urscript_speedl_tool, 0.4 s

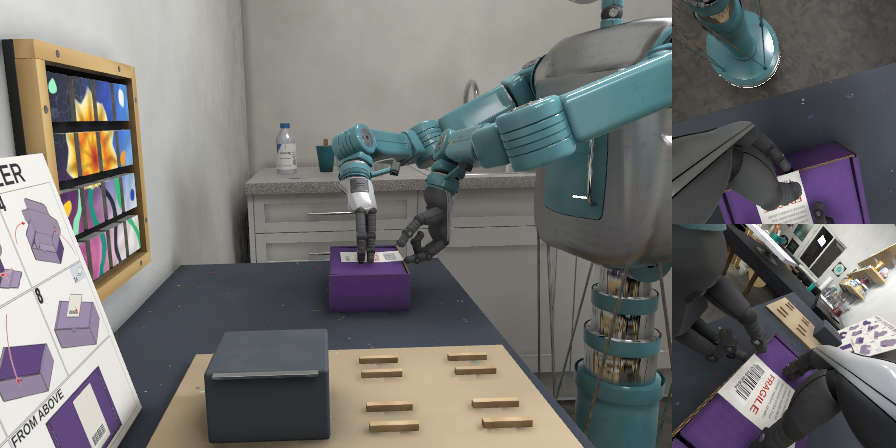R 50 245 1034, 0 100 -1, 1 -1 -100, 93, tips 15 -8 124, 21 101 126, 5 100 125. L 126 242 1011, -78 42 -47, -38 -91 -18, 10, tips 15 -29 124, 15 -65 126, 6 -44 74. Base. Camera 322, 0 18 98, 100 2 0

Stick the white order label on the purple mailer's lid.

speedl(in_tool([0.001, 0.000, 0.003, 0.00, 0.00, 0.00]), a=5) # right
rq_move(6) # right
set_thumb([0.000, 0.000, 0.000]) # right
set_index([0.000, 0.000, 0.000]) # right
set_middle([-0.002, 0.003, 0.000]) # right
speedl(in_tool([-0.008, 0.007, 0.012, 0.00, 0.00, 0.00]), a=5) # left
rq_move(227) # left
set_thumb([0.000, 0.000, 0.000]) # left
set_index([0.000, 0.000, 0.000]) # left
set_middle([0.000, 0.000, 0.000]) # left
set_base([0.000, 0.000, 0.000])
